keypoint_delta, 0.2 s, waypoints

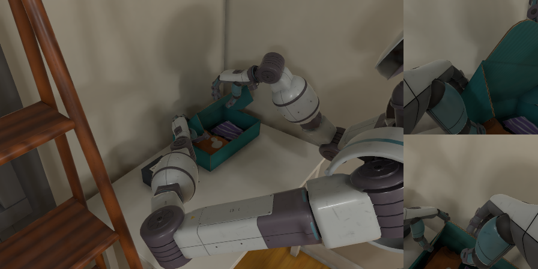R 75 676 1175, -25 95 19, -76 -32 56, 35, tips 22 30 153, 30 86 154, 6 86 154. L -54 837 1198, 34 62 71, 57 47 -68, 78, tips 24 -10 153, 29 -107 155, 5 -109 154. Base. Camera 999, -1 58 81, 100 1 0

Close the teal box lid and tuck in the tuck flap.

R502501499495499503503501499t500500500i500499500 L500500500492493509509506490t498476498i500513499m500511499
